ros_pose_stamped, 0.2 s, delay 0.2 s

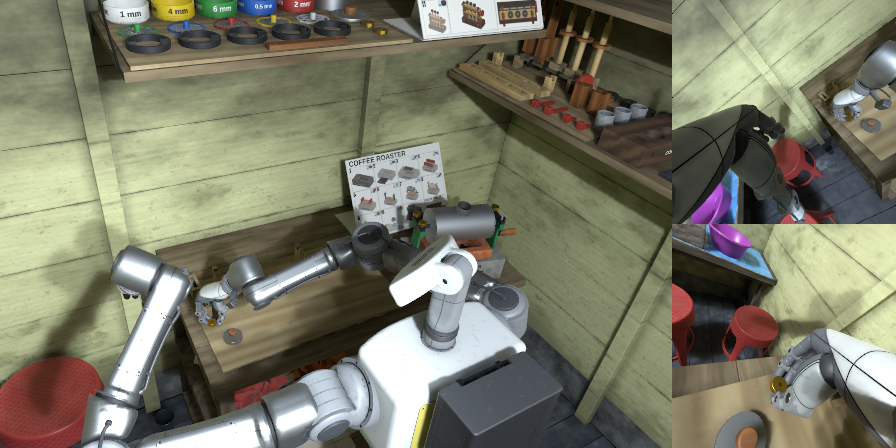R 658 278 42, 0 0 -100, 71 70 0, 19, tips 15 31 134, 26 66 136, 7 65 135, -11 43 67. L 484 471 321, 0 0 -100, -100 0 0, 104, tips 9 10 133, 25 -112 135, 7 -113 135, -11 -113 131. Base. Camera -462 582 1202, 69 -43 -58, -49 -87 7
right_pose: {position: {x: 0.6577, y: 0.2778, z: 0.0422}, orientation: {x: 0.387, y: 0.922, z: 0.000, w: 0.000}}
right_gripper: {position: 0.0185}
right_thumb: {thumb_x: 0.0153, thumb_y: 0.0306, thumb_z: 0.1342}
right_index: {index_x: 0.0256, index_y: 0.0660, index_z: 0.1357}
right_middle: {middle_x: 0.0072, middle_y: 0.0646, middle_z: 0.1353}
right_ring: {ring_x: -0.0111, ring_y: 0.0434, ring_z: 0.0673}
left_pose: {position: {x: 0.4835, y: 0.4708, z: 0.3206}, orientation: {x: 0.707, y: -0.707, z: 0.000, w: 0.002}}
left_gripper: {position: 0.1037}
left_thumb: {thumb_x: 0.0088, thumb_y: 0.0099, thumb_z: 0.1331}
left_index: {index_x: 0.0249, index_y: -0.1125, index_z: 0.1348}
left_middle: {middle_x: 0.0065, middle_y: -0.1125, middle_z: 0.1353}
left_ring: {ring_x: -0.0113, ring_y: -0.1132, ring_z: 0.1313}
base: {forward: 0.0000, left: 0.0000, turn_left: 0.000}

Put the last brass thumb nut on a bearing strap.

right_pose: {position: {x: 0.6651, y: 0.2026, z: 0.1092}, orientation: {x: 0.398, y: 0.917, z: -0.002, w: -0.002}}
right_gripper: {position: 0.0035}
right_thumb: {thumb_x: 0.0163, thumb_y: 0.0425, thumb_z: 0.1312}
right_index: {index_x: 0.0247, index_y: 0.0578, index_z: 0.1337}
right_middle: {middle_x: 0.0063, middle_y: 0.0595, middle_z: 0.1335}
right_ring: {ring_x: -0.0111, ring_y: 0.0443, ring_z: 0.0633}
left_pose: {position: {x: 0.4832, y: 0.4699, z: 0.3211}, orientation: {x: 0.707, y: -0.707, z: -0.001, w: 0.001}}
base: {forward: 0.0001, left: 0.0000, turn_left: 0.000}
